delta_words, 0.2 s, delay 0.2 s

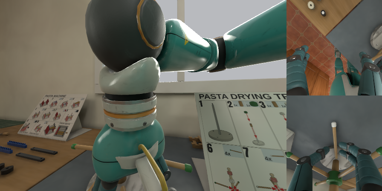R -12 170 146, 1 98 22, -90 11 -41, 23, tips 0 -21 145, 12 20 146, -12 20 146. L -311 66 87, 1 100 0, 86 0 51, 126, tips 0 75 145, 12 -74 147, -12 -74 147. Base. Head -31 0. Camera 255, 0 0 100, 100 0 0

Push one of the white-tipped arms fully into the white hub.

R right 1 down 10 near 1 tipnear 2 ccw 2 tipleft 3 open 1t500500500i500500500m500500500 L left 1 B500500500
